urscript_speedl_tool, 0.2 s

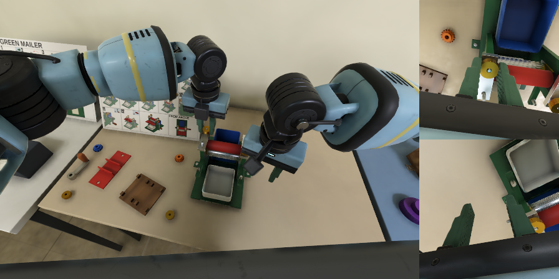R 126 376 209, 0 100 0, -88 0 47, 44. L -9 376 352, 0 100 0, 96 0 -29, 22. Base. Head -3 50. Camera 1348, 0 77 64, 100 0 0

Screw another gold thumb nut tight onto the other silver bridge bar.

speedl(in_tool([0.000, 0.000, 0.000, 0.00, 0.00, 0.00]), a=5) # right
rq_move(152) # right
speedl(in_tool([0.000, 0.000, 0.000, 0.01, -0.02, 0.03]), a=5) # left
rq_move(255) # left
set_base([0.000, 0.000, 0.00])
set_head([0.00, 0.00])
